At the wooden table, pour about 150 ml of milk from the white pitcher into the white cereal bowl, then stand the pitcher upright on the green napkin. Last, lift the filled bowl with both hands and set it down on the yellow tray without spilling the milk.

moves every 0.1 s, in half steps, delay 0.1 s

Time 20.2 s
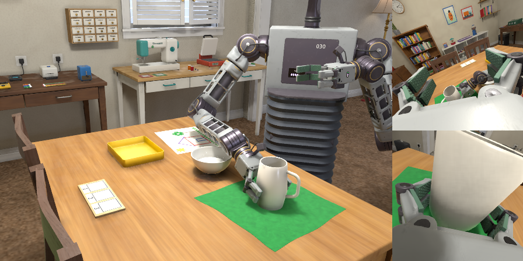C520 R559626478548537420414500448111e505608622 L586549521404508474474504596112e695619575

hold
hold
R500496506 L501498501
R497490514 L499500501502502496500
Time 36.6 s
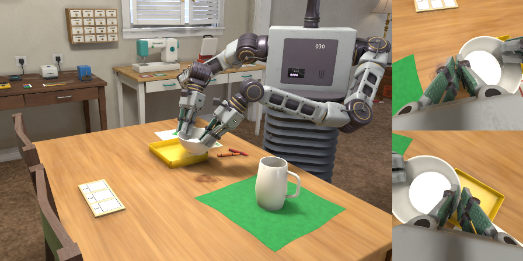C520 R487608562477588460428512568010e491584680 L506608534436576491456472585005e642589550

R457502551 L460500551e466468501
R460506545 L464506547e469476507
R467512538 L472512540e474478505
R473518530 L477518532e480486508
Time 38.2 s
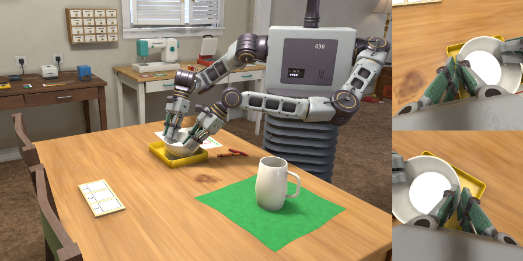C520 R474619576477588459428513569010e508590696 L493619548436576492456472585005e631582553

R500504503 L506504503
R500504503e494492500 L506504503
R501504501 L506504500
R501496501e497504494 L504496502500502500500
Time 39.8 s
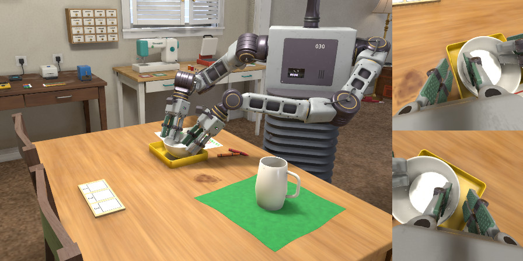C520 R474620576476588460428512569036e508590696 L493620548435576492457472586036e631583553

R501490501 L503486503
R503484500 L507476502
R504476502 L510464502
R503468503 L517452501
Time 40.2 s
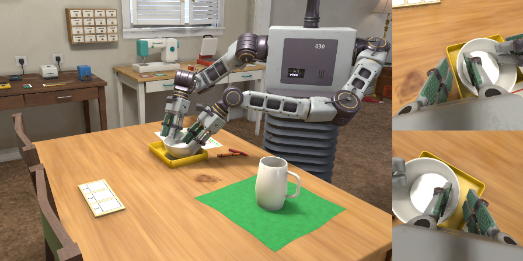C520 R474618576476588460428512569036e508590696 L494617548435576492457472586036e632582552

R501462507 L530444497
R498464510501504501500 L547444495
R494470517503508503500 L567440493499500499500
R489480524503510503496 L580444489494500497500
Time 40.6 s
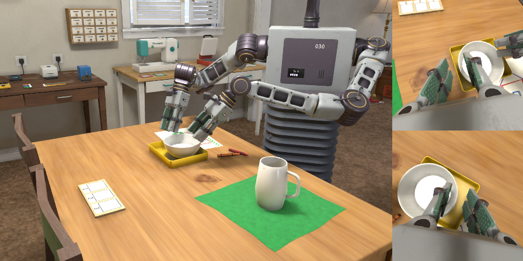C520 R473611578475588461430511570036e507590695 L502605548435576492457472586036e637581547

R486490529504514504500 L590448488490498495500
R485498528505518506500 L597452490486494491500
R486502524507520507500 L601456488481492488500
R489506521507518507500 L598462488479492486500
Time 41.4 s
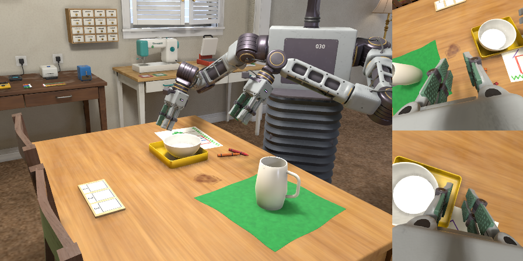C520 R468612586461588474447501585032e508589697 L539588543446579471449497586036e661575533

hold
hold
hold
hold
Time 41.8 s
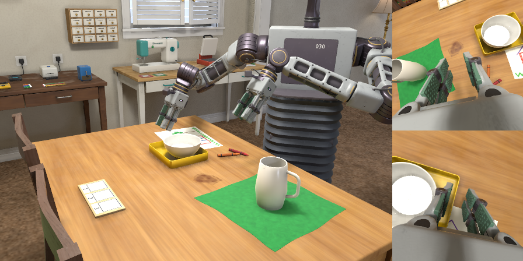C520 R467612587460588476449500586032e507589697 L541587542447579468449500586036e662573532

hold
hold
hold
hold
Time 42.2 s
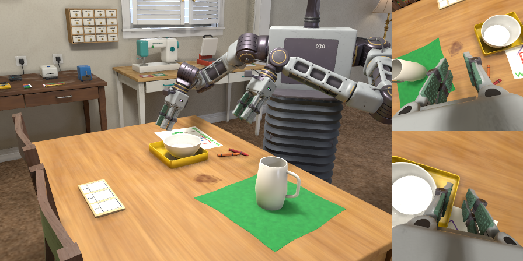C520 R467612587460588476449500586032e507589697 L541587542447579468449500586036e662573532

hold
hold
hold
hold
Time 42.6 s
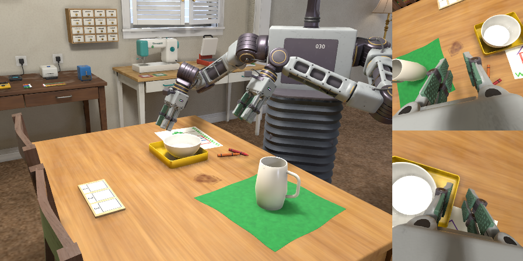C520 R467612587460588476448500586032e507589697 L541587542447579468449500586036e662573532

hold
hold
hold
hold
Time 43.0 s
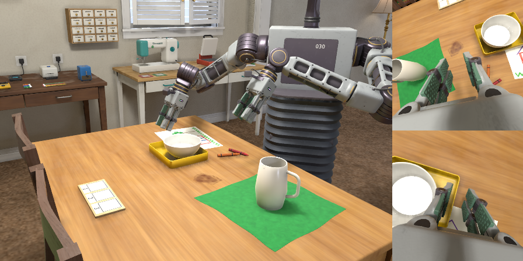C520 R467612587460588476448500586032e507589697 L541587542447579468449500586036e662573532

hold
hold
hold
hold
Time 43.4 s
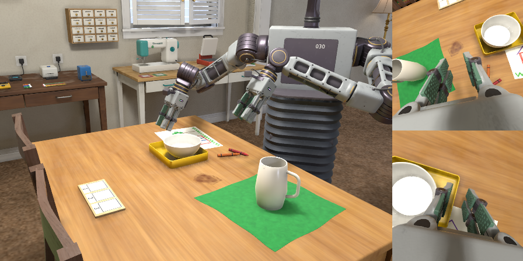C520 R467612587460588476448500586032e507589697 L541587542447579468449500586036e662573532

hold
hold
hold
hold
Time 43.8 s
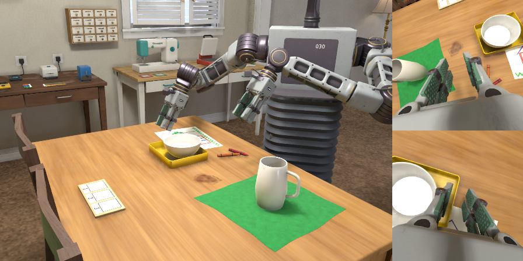C520 R467612587460588476448500586032e507589697 L541587542447579468449500586036e662573532

hold
hold
hold
hold
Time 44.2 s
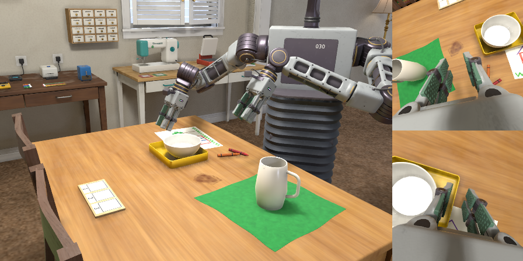C520 R467612587460588476448500586032e507589697 L541587542447579468449500586036e662573532

hold
hold
hold
hold
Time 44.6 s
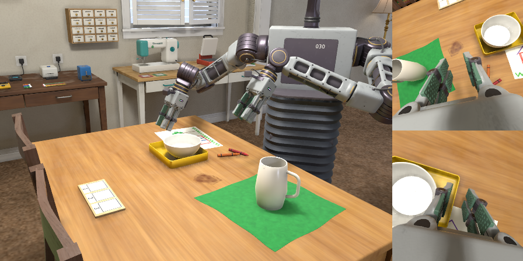C520 R467612587460588476448500586032e507589697 L541587542447579468449500586036e662573532

hold
hold
hold
hold
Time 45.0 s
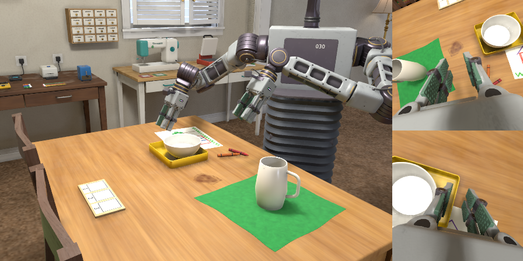C520 R467612587460588476448500586032e507589697 L541587542447579468449500586036e662573532

hold
hold
hold
hold
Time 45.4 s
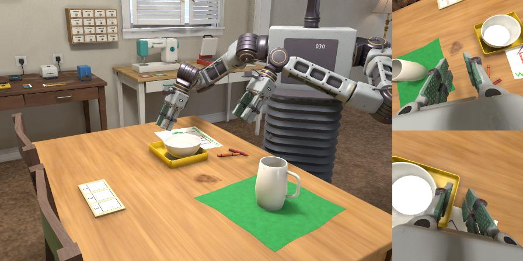C520 R467612587460588476448500586032e507589697 L541587542447579468449500586036e662573532

hold
hold
hold
hold
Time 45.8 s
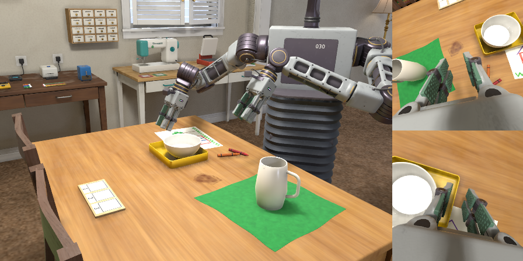C520 R467612587460588476448500586032e507589697 L541587542447579468449500586036e662573532

hold
hold
hold
hold
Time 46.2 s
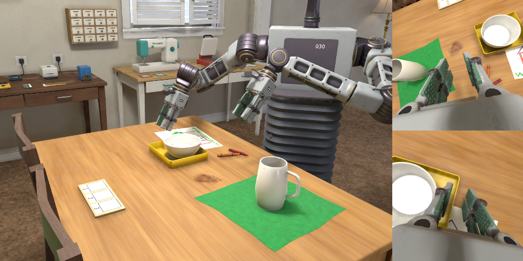C520 R467612587460588476448500586032e507589697 L541587542447579468449500586036e662573532

hold
hold
hold
hold
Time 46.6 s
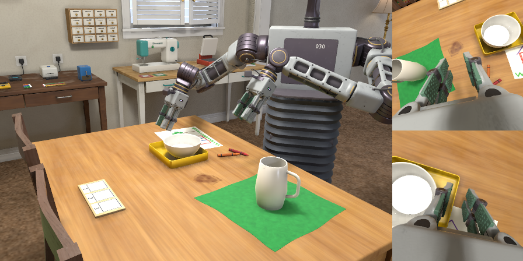C520 R467612587460588476448500586032e507589697 L541587542447579468449500586036e662573532

hold
hold
hold
hold
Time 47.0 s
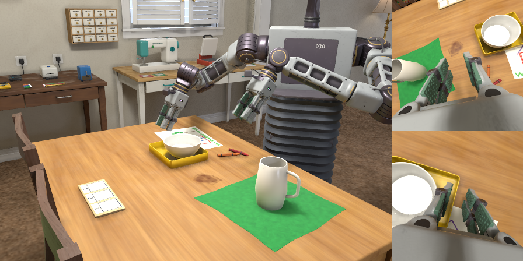C520 R467612587460588476448500586032e507589697 L541587542447579468449500586036e662573532

hold
hold
hold
hold
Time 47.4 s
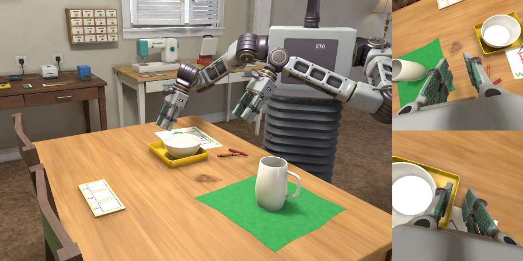C520 R467612587460588476448500586032e507589697 L541587542447579468449500586036e662573532

hold
hold
hold
hold
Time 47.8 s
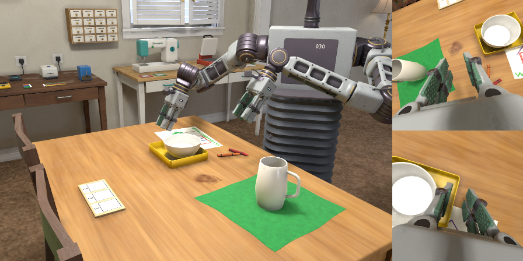C520 R467612587460588476448500586032e507589697 L541587542447579468449500586036e662573532

hold
hold
R501504501
R501514501
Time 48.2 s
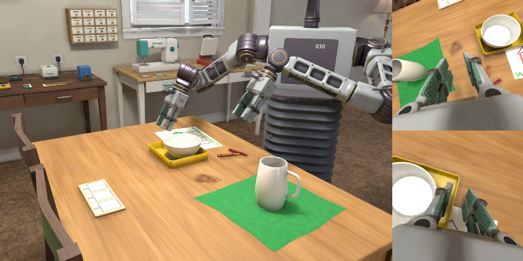C520 R467612587460588476448500586032e507589697 L541587542447579468449500586036e662573532

R500526500500498500500
R497536500
R497542500
R497546500e504498507
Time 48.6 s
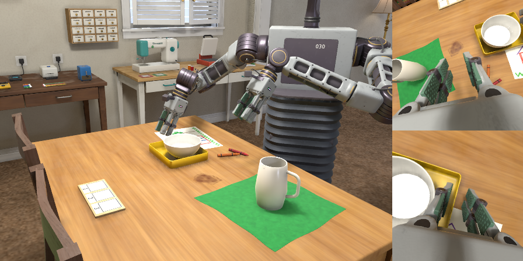C520 R467620587460588476448500585032e508589697 L541587542447579468449500586036e662573532

R499538501
R499528501
R501518501
R503510500
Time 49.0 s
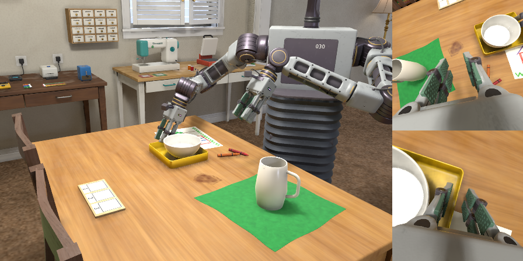C520 R466628586460588476448500585032e510589699 L541587542447579468449500586036e662573532

hold
R501498501
R501496501500500500468
hold
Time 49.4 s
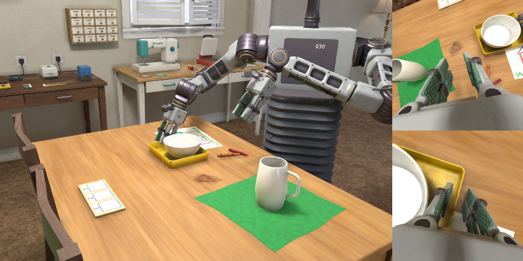C520 R466629586460588476448500585032e510589699 L541587542447579468449500586036e662573532

hold
hold
hold
hold
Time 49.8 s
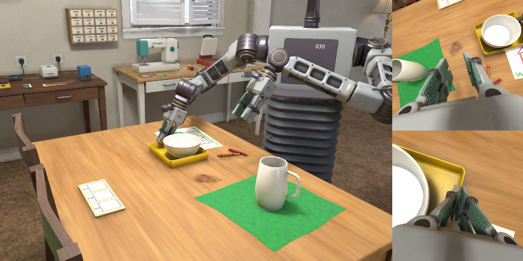C520 R466629586460588476448500585002e510589699 L541587542447579468449500586036e662573532

hold
hold
hold
R501494501
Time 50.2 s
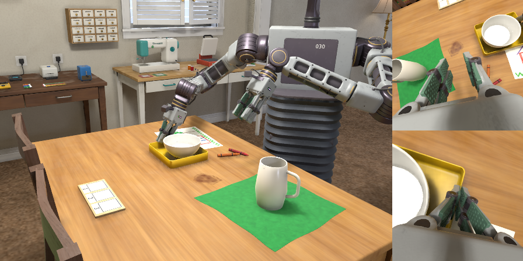C520 R466629586460588476448500585002e510589699 L541587542447579468449500586036e662573532

R500492503
R494488503
R487488501
R477488502499500501500
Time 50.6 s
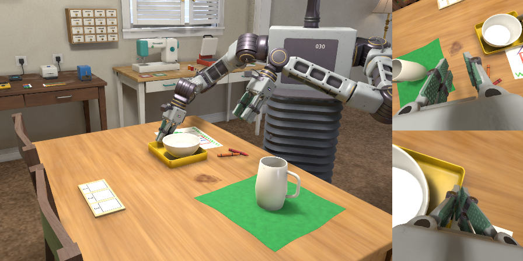C520 R465629586460589476448500585002e510589699 L541587542447579468449500586036e662573532

R467488503
R457486504
R452488504
R447490505
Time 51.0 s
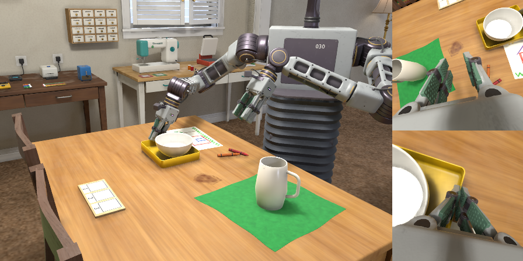C520 R457627587460589476447500585003e508589697 L541587542447579468449500586036e662573532

R446492503
R447492505
R447492505
R446492503
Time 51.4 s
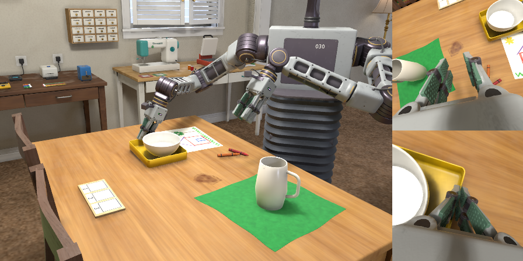C520 R444627587460589476447499585003e505588695 L541587542447579468449500586036e662573532

R446492503e479490486
R447494505 Le496508504
R450494505
R457496504
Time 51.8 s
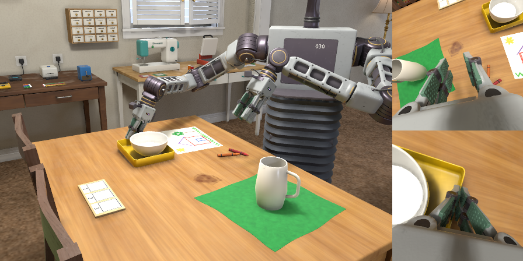C520 R432628588460589476447499585003e500586692 L541588542447579468449500586036e662574532

R463496504
R473500503
R481500504
R491500502
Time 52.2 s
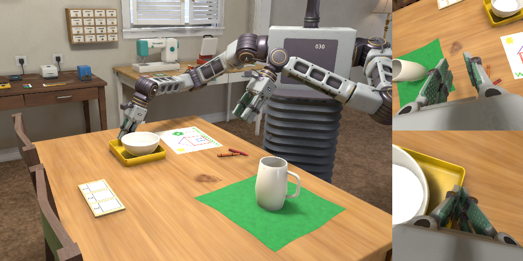C520 R424629588460589476447500585002e498586690 L541587542447579468449500586036e662574532

R499498501
R501496501
hold
hold
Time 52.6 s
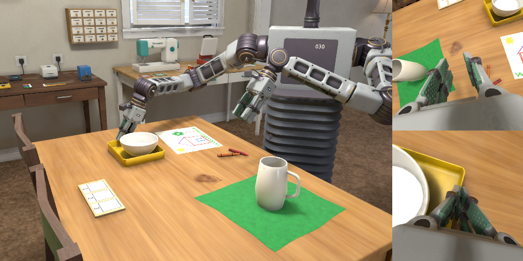C520 R423629588460588476448500585002e497586689 L541587542447579468449500586036e662574532

R501496501499500501524
hold
hold
hold
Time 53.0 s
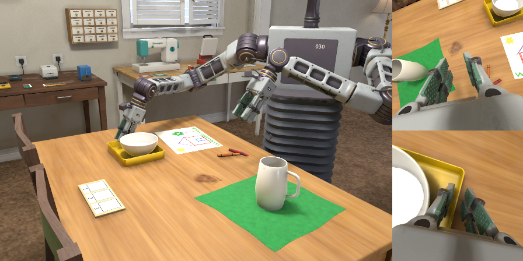C520 R423629588460588475448500585030e498586689 L541587542447579468449500586036e662574532

R504494502
R504486502
R503474503
R504462504
